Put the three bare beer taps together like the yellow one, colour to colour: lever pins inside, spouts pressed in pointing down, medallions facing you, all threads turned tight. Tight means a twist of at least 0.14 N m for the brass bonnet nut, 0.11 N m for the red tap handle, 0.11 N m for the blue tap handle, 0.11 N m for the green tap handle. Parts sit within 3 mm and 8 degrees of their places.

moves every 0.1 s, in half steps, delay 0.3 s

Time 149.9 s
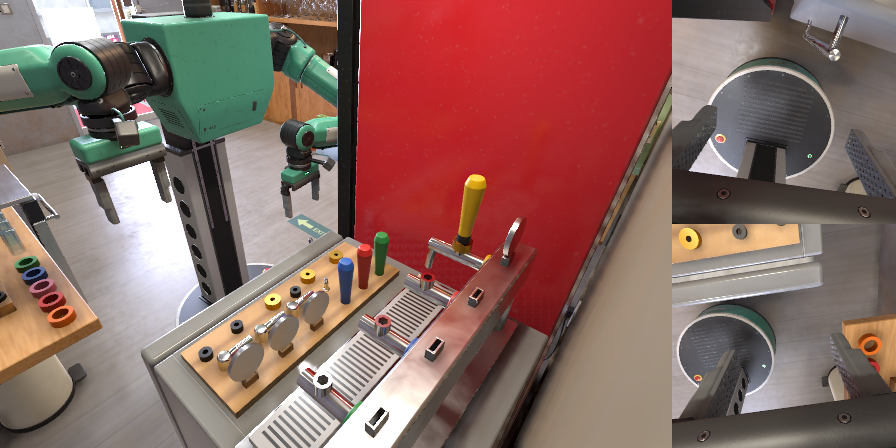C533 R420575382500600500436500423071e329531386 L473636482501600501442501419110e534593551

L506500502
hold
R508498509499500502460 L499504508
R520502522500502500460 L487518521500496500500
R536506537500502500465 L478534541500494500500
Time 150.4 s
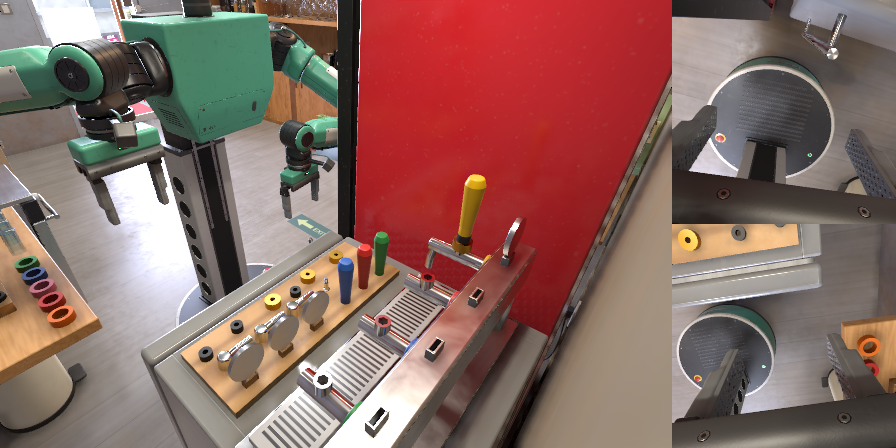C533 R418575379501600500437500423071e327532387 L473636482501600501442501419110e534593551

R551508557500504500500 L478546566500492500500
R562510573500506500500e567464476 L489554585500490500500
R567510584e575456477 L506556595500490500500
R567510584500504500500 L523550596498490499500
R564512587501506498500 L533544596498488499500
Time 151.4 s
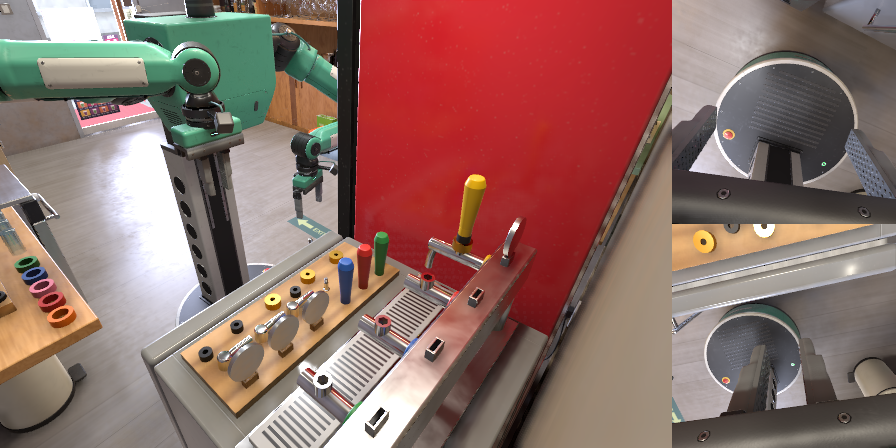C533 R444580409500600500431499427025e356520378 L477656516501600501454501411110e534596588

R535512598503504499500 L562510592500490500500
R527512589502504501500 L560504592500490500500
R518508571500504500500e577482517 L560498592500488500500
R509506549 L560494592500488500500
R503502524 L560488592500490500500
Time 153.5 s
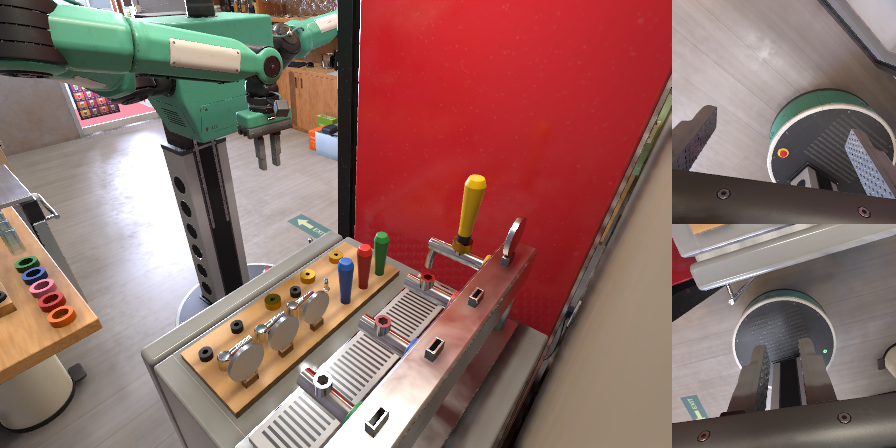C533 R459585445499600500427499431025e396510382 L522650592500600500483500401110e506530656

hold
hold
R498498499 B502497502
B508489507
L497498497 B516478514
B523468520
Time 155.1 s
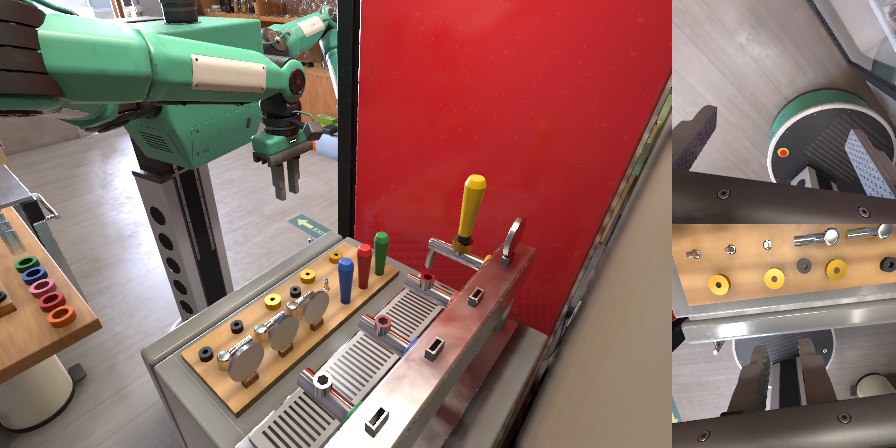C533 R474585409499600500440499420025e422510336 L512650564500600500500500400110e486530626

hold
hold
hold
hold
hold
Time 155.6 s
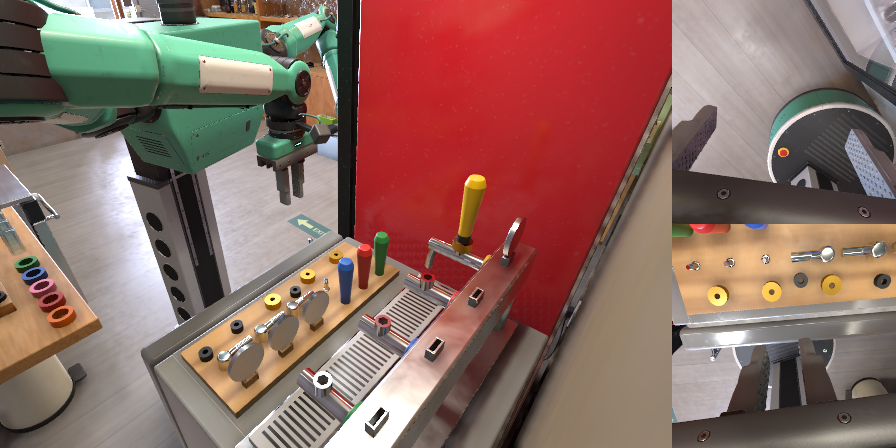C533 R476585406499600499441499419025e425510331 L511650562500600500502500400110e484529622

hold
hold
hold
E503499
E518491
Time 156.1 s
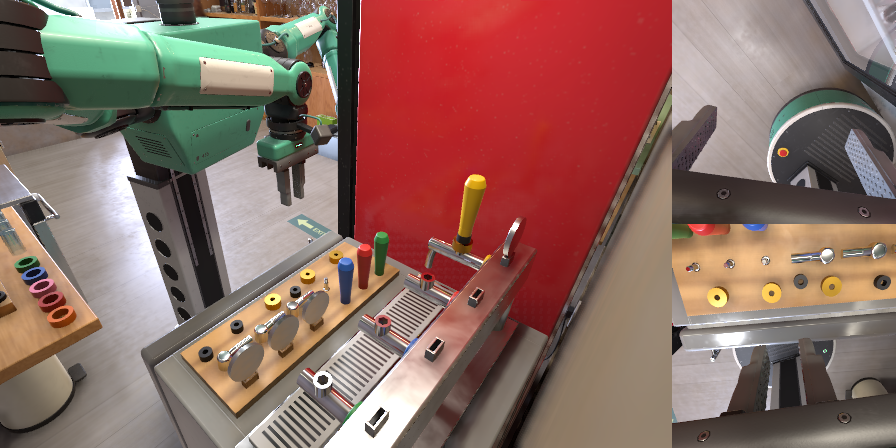C533 R476585406499600499441499419025e425510331 L511650561500600500502500400110e484530622

E540479
E555472
E549475
hold
hold
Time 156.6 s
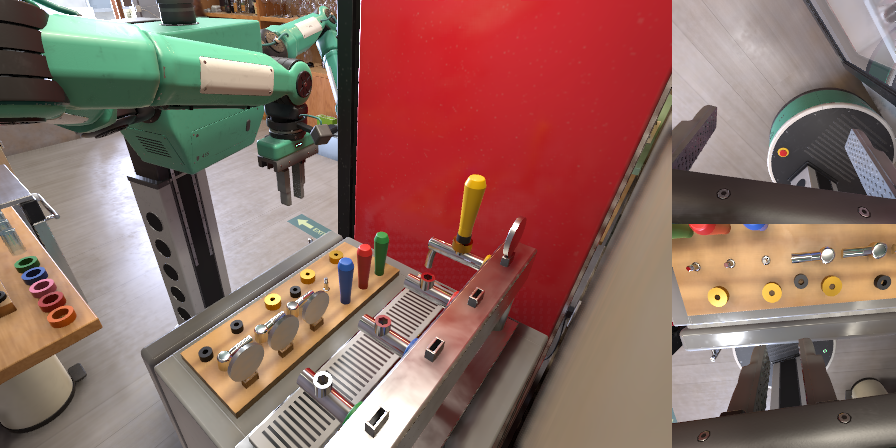C533 R476585406499600499441499419025e425510331 L511650561500600500502500400110e484530622

hold
hold
hold
hold
hold
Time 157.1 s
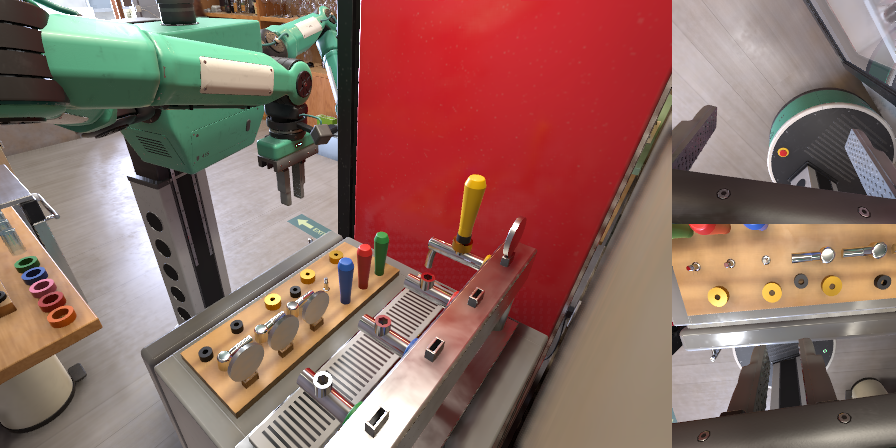C533 R476585406499600499441499419025e425510331 L511650561500600500502500400110e484530622

R514512508499502499500
R536530517497502494500
R559548527495502493500
R574558535494504492500
R577564538493506490500e590524550
R575568536493506490500e584528553
R572572534494504489500e576536551
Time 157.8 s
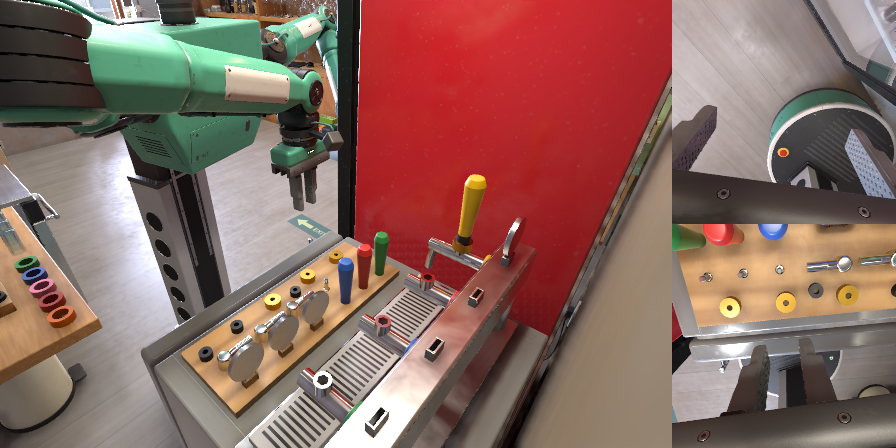C533 R484591409502600497440499420025e435512335 L511650561500600500502500400110e484530622

R568576532494504489500e570544551
R559582527494504489500e563550550
R546588521495504490500e553554546
R527574512497502492500
R509556502497502494500
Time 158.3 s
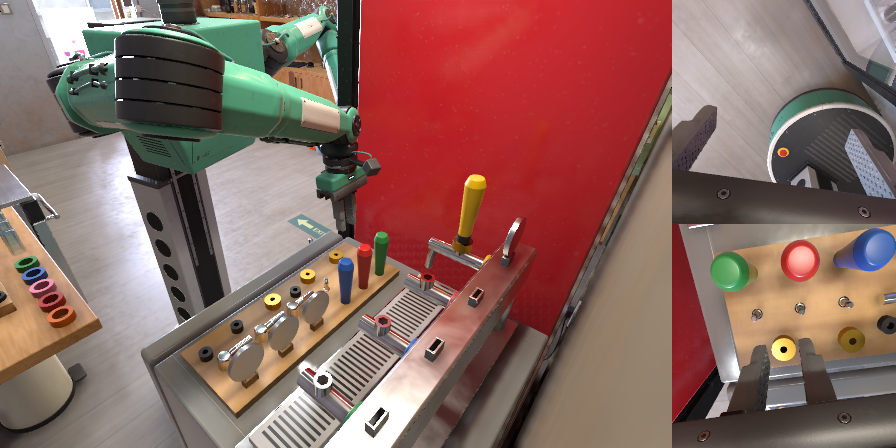C533 R505610419509599491436499423025e457521349 L511650561500600500502500400110e484530622

R499530499
hold
hold
hold
hold
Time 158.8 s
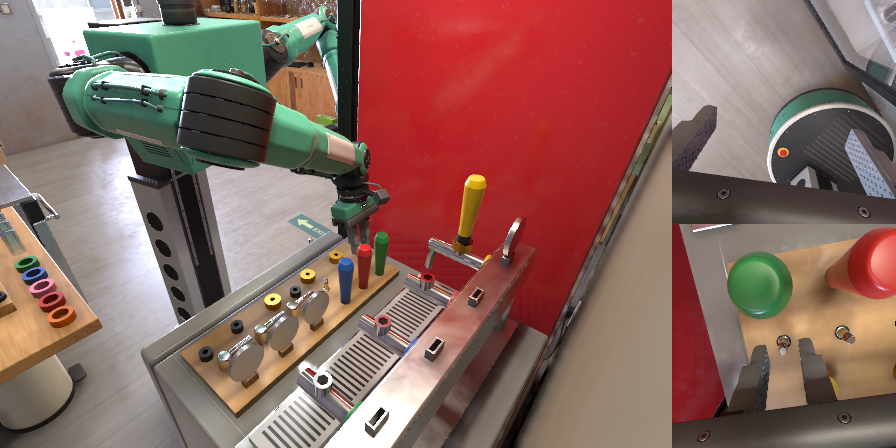C533 R512628422514598487434499425025e465531356 L511650561500600500502500400110e484530622

hold
R497498497
hold
R499498499
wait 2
R499504501501500499500
R499510501
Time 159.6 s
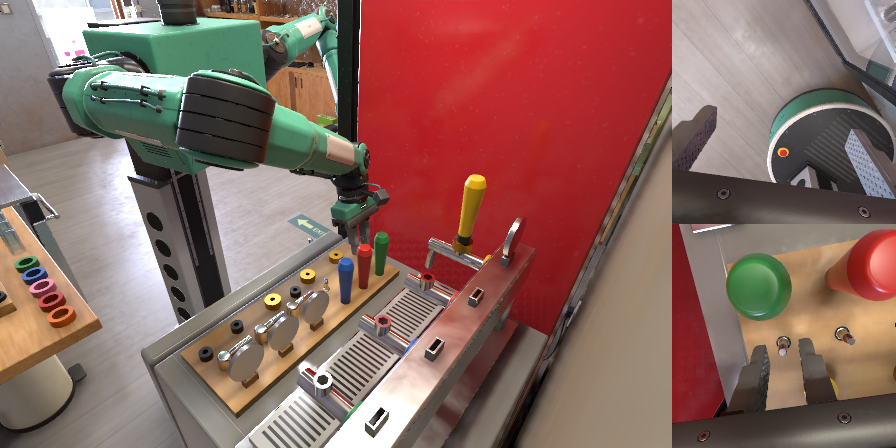C533 R512628422514598487434499425025e465531356 L511650561500600500502500400110e484530622

R497516500
R497520500
R497524500
R499524499
R499514499
hold
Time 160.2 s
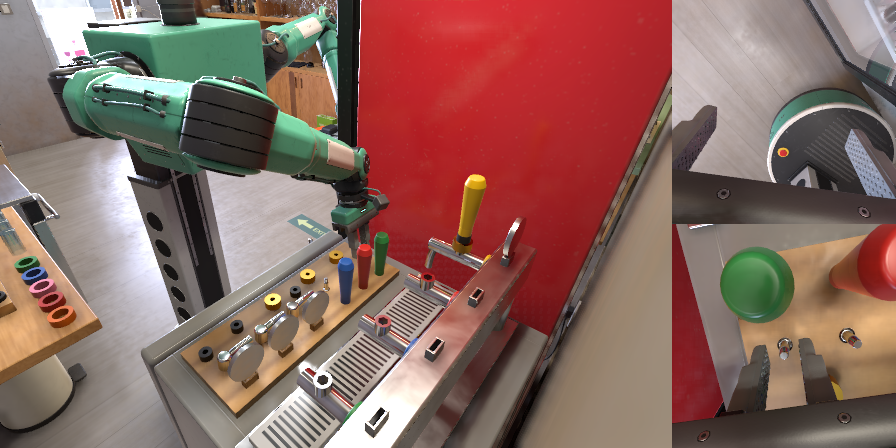C533 R512631422514598487434500425025e466534356 L511650561500600500502500400110e484530622

hold
R497498500500500500474
hold
hold
hold
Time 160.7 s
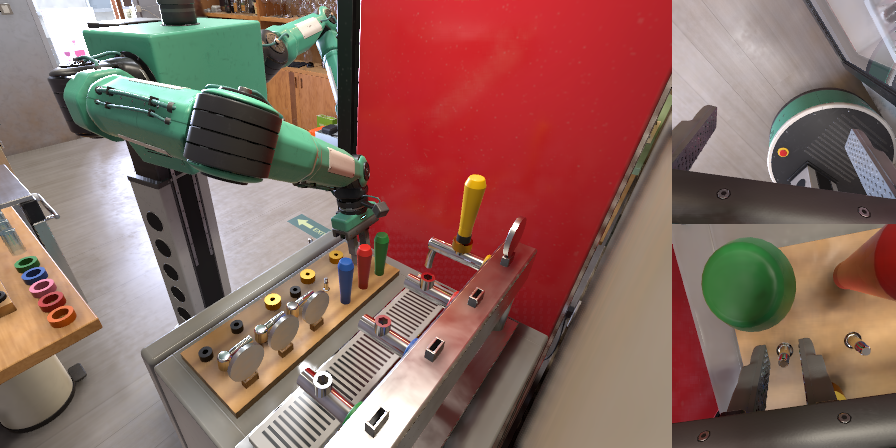C533 R512635422514598487434500425025e466536357 L511650561500600500502500400110e484530622

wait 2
R497480500
R499460499
R498442496
R497430494
R501414490
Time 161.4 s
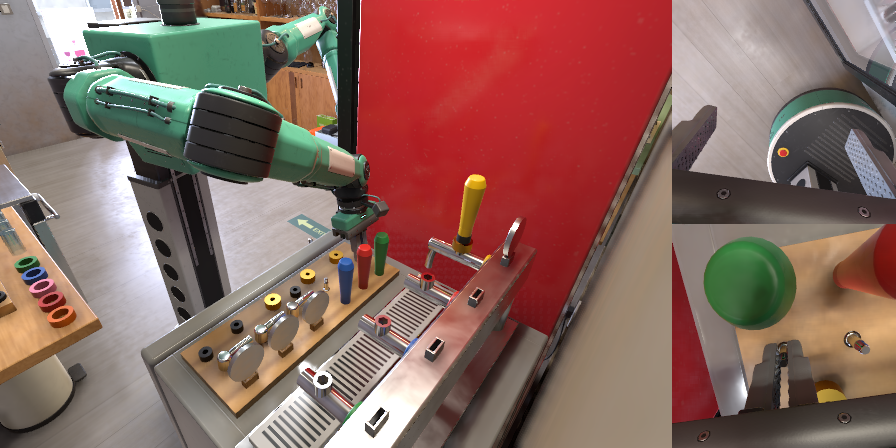C533 R512633422514598487434500425007e466535357 L511650561500600500502500400110e484530622

R505402483500502500500
R507400471e470438483
R511402461
R515408448
R519416441
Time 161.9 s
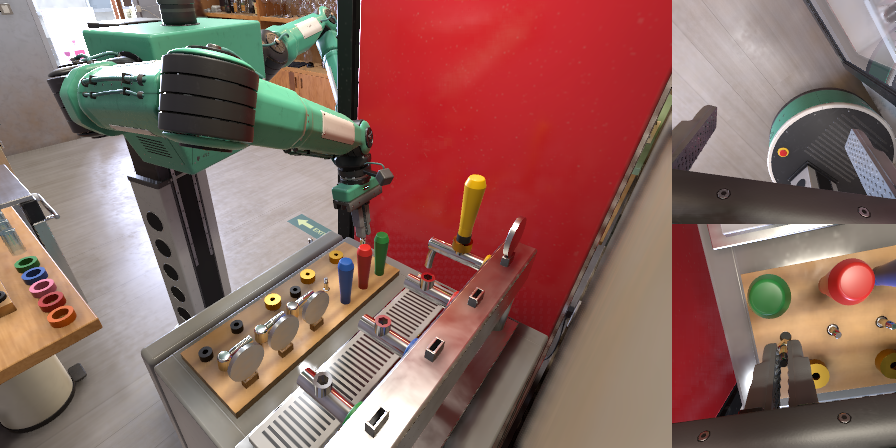C533 R513613420515598487433500425007e461523353 L511650561500600500502500400110e484530622

R521424430
R525432422
R528444417
R527454411
R529464407
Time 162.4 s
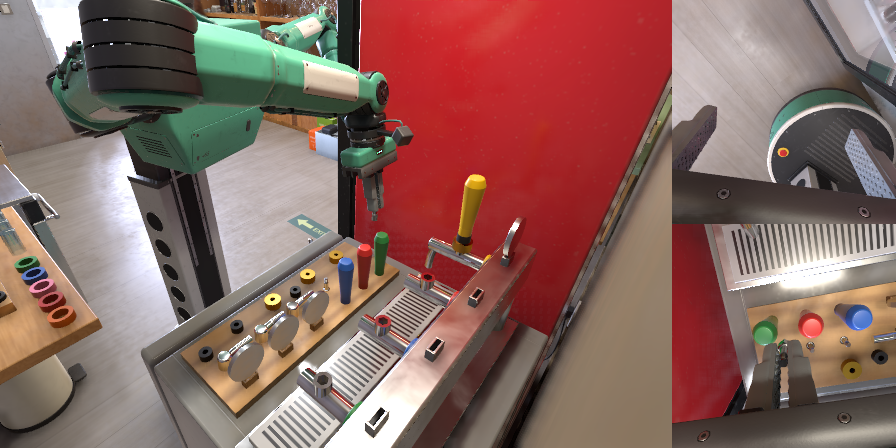C533 R518589406514598488433500425007e450511346 L511650561500600500502500400110e484530622

R530472402e477500484
R531484401
R531496401
R529514410
R525526420497500500500
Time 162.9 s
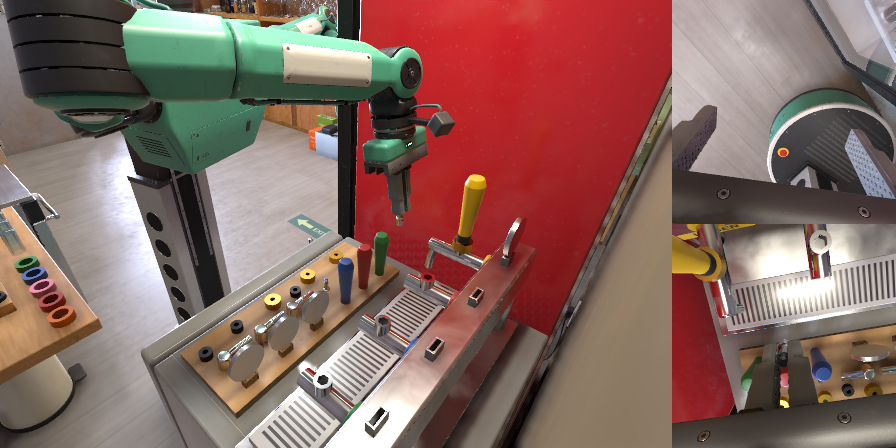C533 R526578382514598488434500425007e440510339 L511650561500600500502500400110e484530622

R515536448
R505536477
R498522493
hold
hold
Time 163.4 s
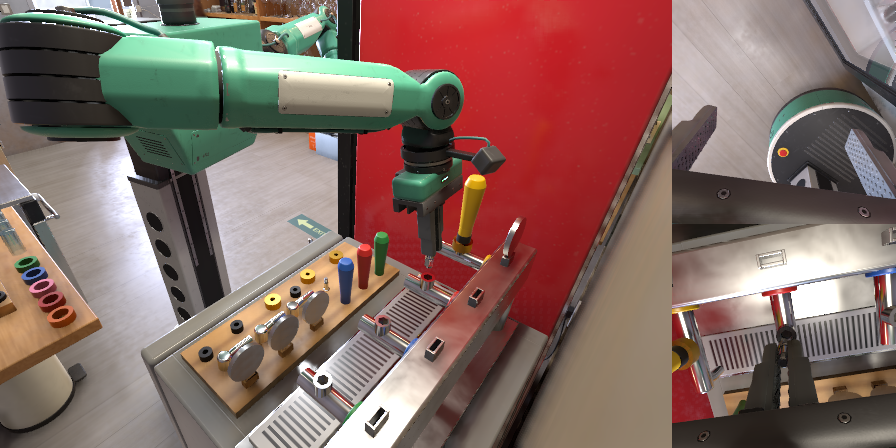C533 R534582360514598488434500425007e439516336 L511650561500600500502500400110e484530622

R497500500
R497500500
hold
R496500502
hold
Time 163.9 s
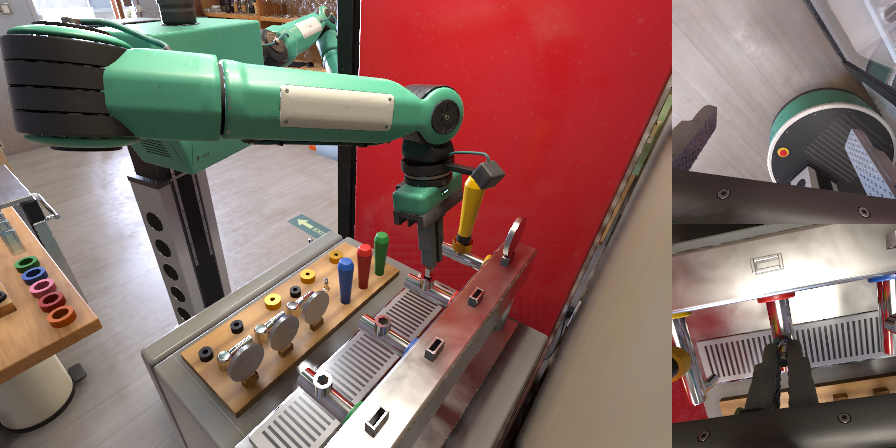C533 R534586359514598487434500425007e439517336 L511650561500600500502500400110e484529622

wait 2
R497500500501500499500
R497504503
R496510502
R497514500
R497518500
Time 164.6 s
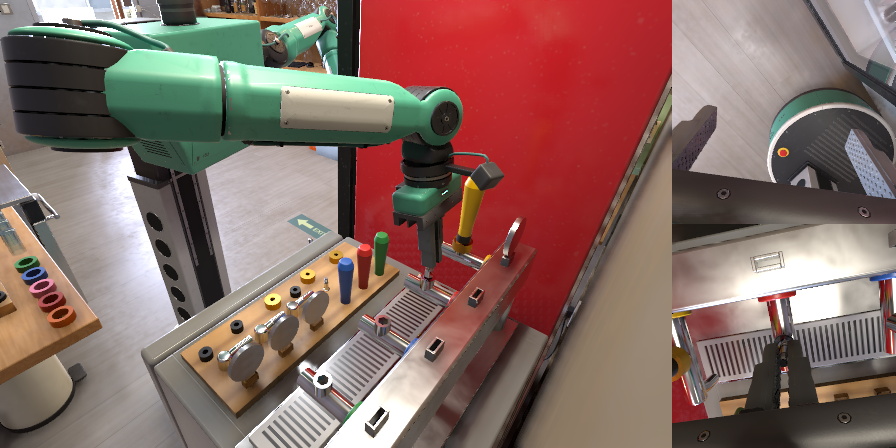C533 R534586360514598487434500425007e439518336 L511650561500600500502500400110e484530622

R497516500
R497508500
hold
hold
R497500497500500500519
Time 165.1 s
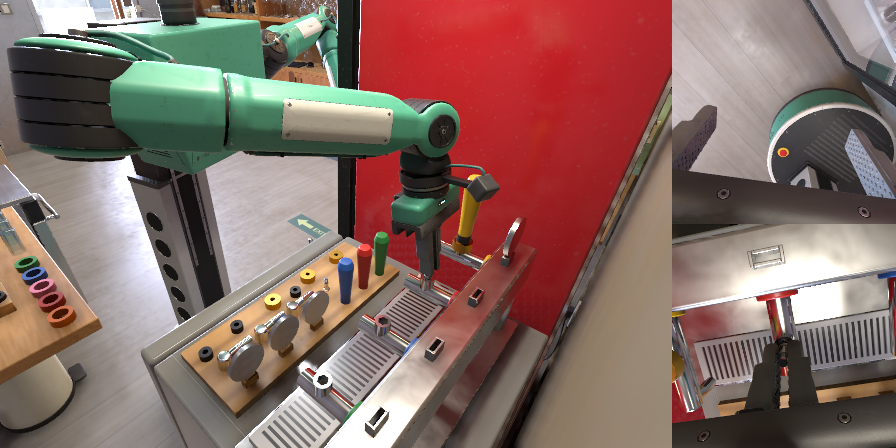C533 R534590360514598488433500425007e440520336 L511650561500600500502500400110e484530622

hold
hold
R497498500
R497488500
R497470500e497484503
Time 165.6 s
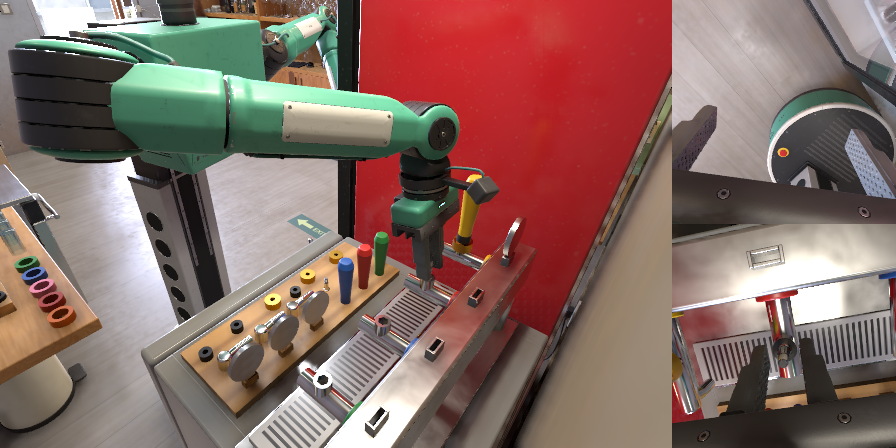C533 R534591360514598488433500425026e440520336 L511650561500600500502500400110e484530622

R494458503e499480504
R489456512e494478503
R479468529e493480502
R464484554e492484500
R452502573e494488500
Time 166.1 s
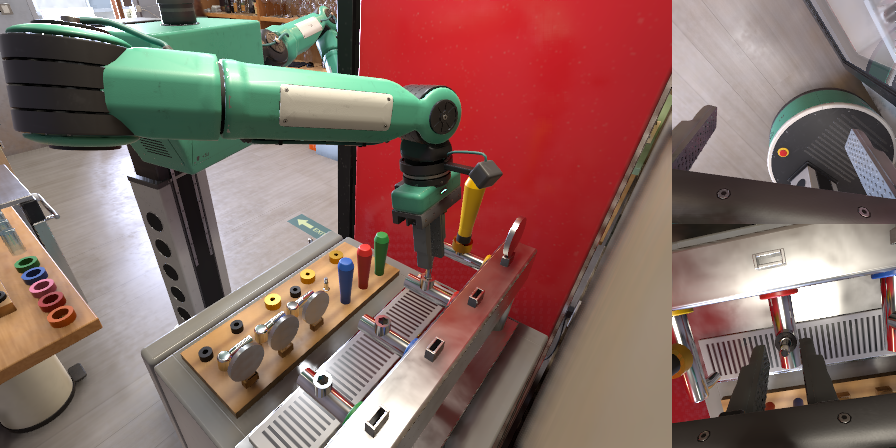C533 R534585361515598488434500425026e439517336 L511650561500600500502500400110e484529622

R445514580e499492501
R446526583503500500500e504496504
R446534583
R447540582
R448548577
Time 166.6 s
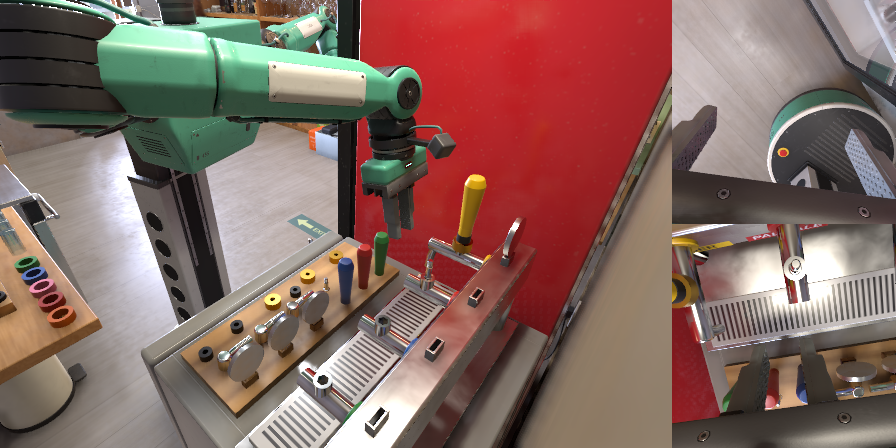C533 R523584378515598487434500425026e437512336 L511650562500600500502500400110e484529622

R449556573
R453564569
R459574563
R464580554e542536522
R471586541e539544520
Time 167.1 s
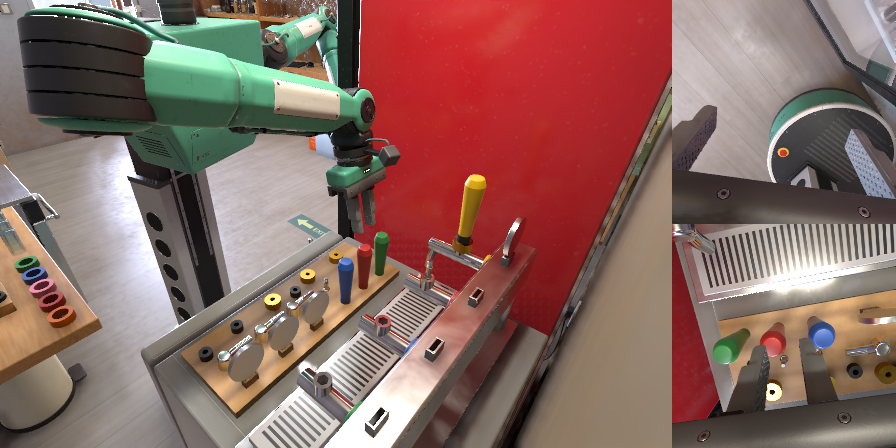C533 R510597399515598488433501425026e442515339 L511650561500600500502500400110e484530622

R477592528e536552520
R484584515
R493566505
R497540500
hold
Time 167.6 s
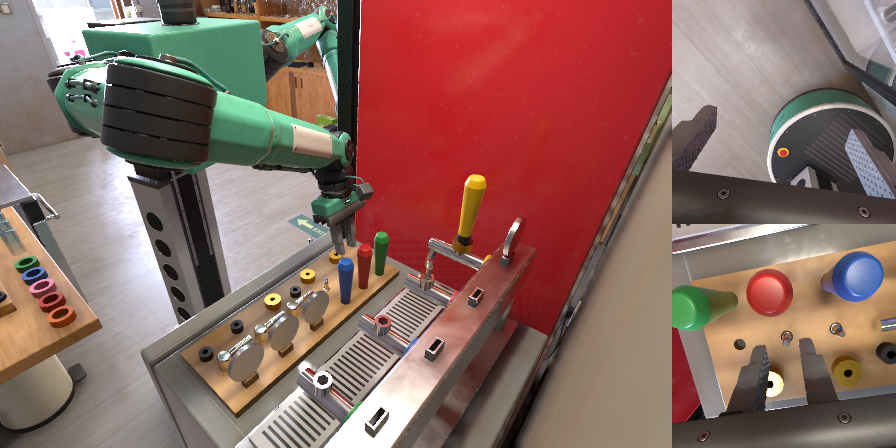C533 R503621411514598488433500426026e452526344 L511650561500600500502500400110e484530622

hold
hold
hold
hold
hold
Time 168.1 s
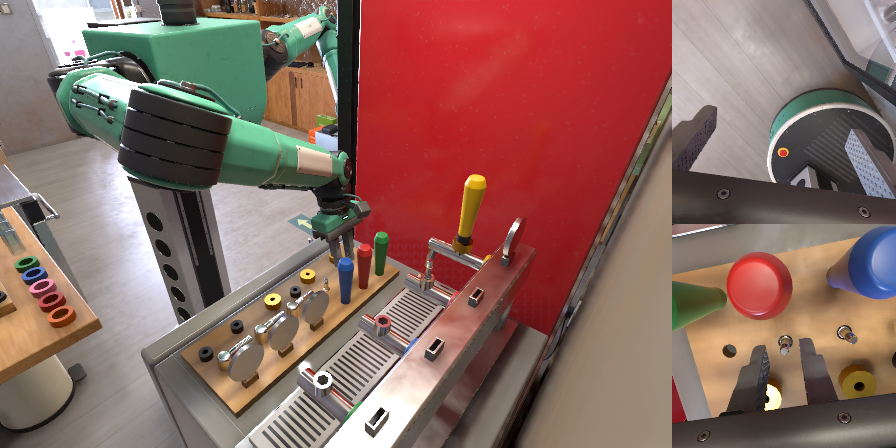C533 R502628411515598488433501426026e455532345 L511650561500600500502500400110e484530622

R499496499
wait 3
R496514499499498501500
R496528499
R497532500
R499528499
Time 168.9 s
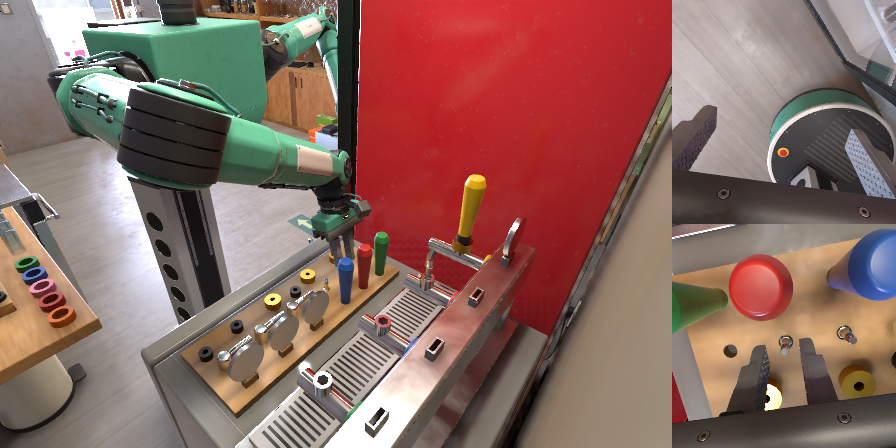C533 R503627411515598488433501426026e454532345 L511650561500600500502500400110e484530622

R499518499
hold
R497500500
R497498500500500500474
hold
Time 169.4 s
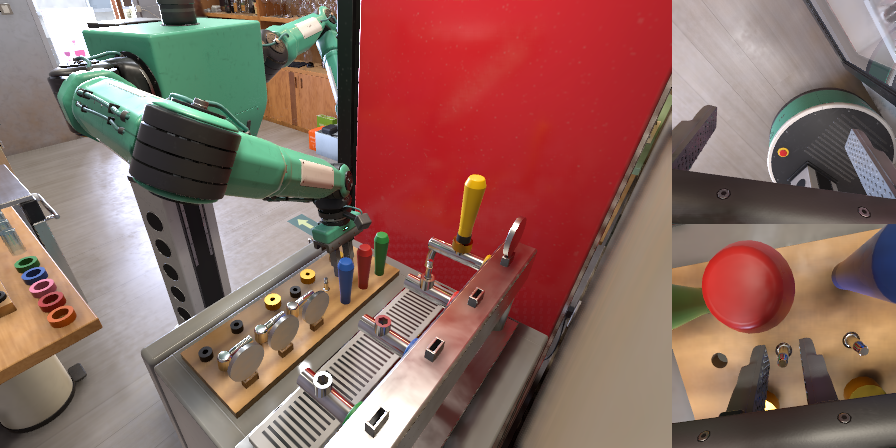C533 R503635411514598487434500425026e456536346 L511650561500600500502500400110e484530622

R497498500
hold
hold
hold
R499480499
R499458499
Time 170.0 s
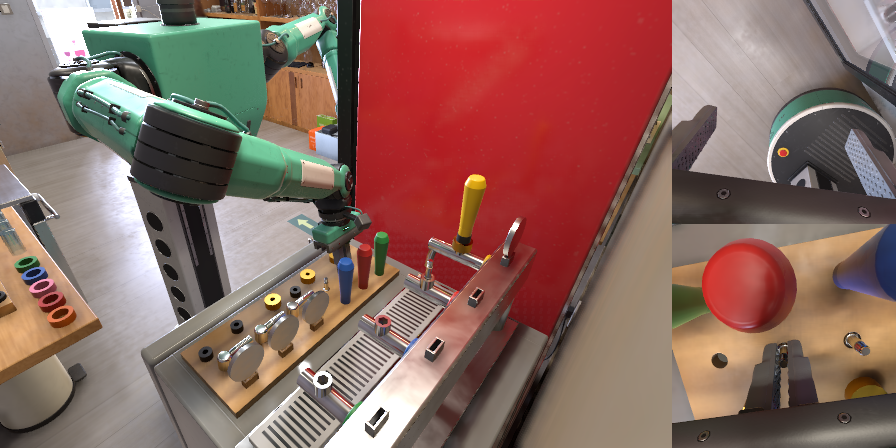C533 R502635411514598487434500425007e456536346 L511650561500600500502500400110e484530622

R497436497
R498422493
R501406484e474438487
R502396474e465434485
R504396460e454440479
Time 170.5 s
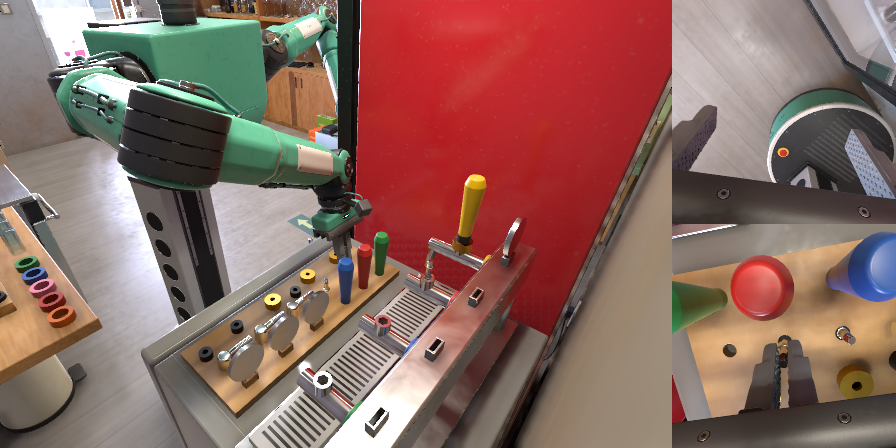C533 R502625411514598487434500425007e454532345 L511650561500600500502500400110e484530622

R506402449e447450475
R509410437e442460471
R510418427e441468473
R512428416
R513436409
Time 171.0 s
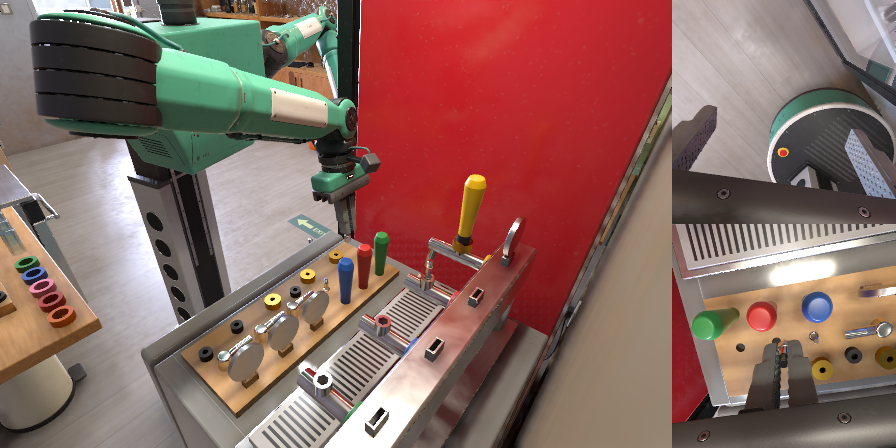C533 R504598401514598488434500425007e443516339 L511650561500600500502500400110e484530622

R513448403
R514458399
R515468395e458502481
R515478392499502499500e465504485
R515488392e474512487
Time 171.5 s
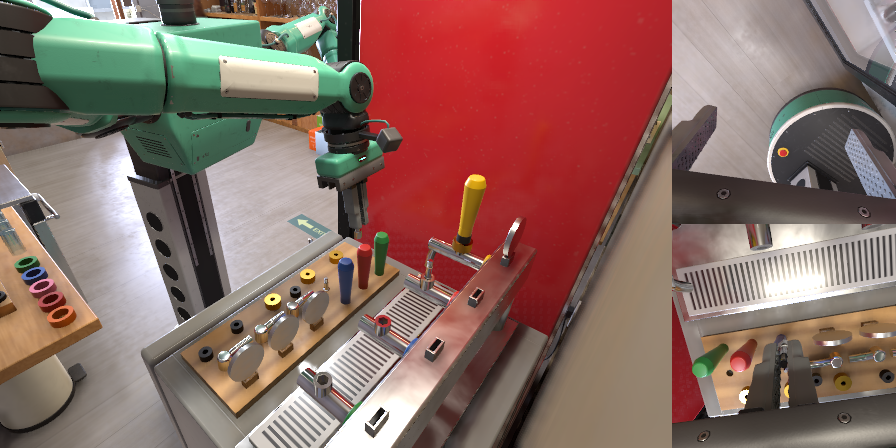C533 R508581377514598488434500425007e426511332 L511650561500600500502500400110e484530622

R514498393e478518488
R513512398e485520489
R512524407
R507534439
R500538473
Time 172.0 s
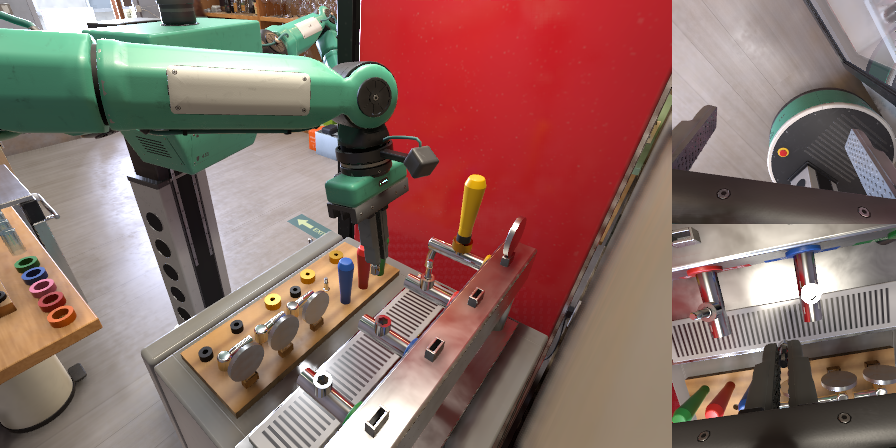C533 R513578348514598488434500425007e417513327 L511650561500600500502500400110e484530622

R498524493
hold
hold
hold
R500500503
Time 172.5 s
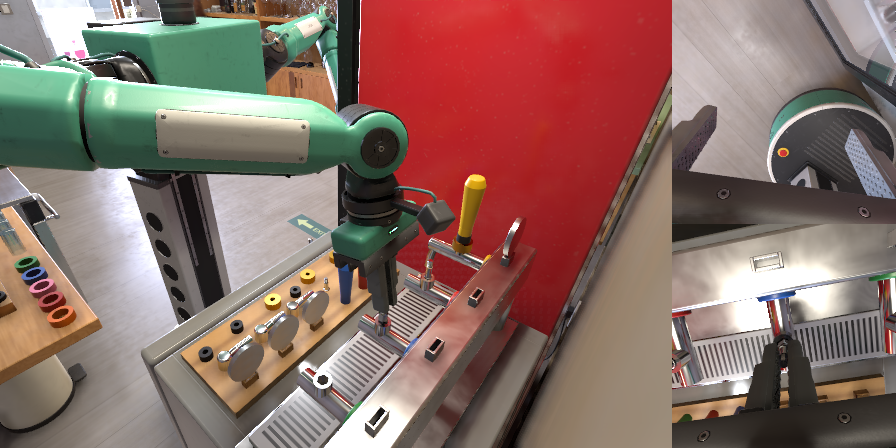C533 R514586337514598488434500425007e416518325 L511650561500600500502500400110e484529622

R500504503
R497510503
R496516502
R497518500
R499520501
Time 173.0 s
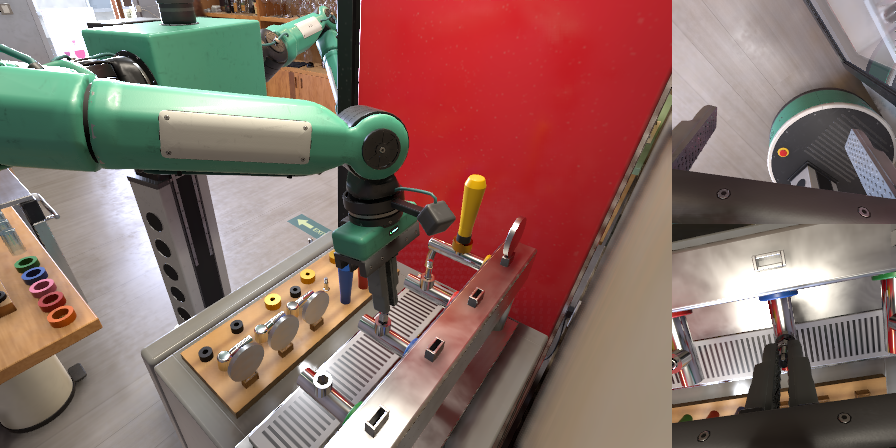C533 R515586337514598488434500425007e416518325 L511650561500600500502500400110e484529622

R497512500501500501500
hold
hold
hold
hold
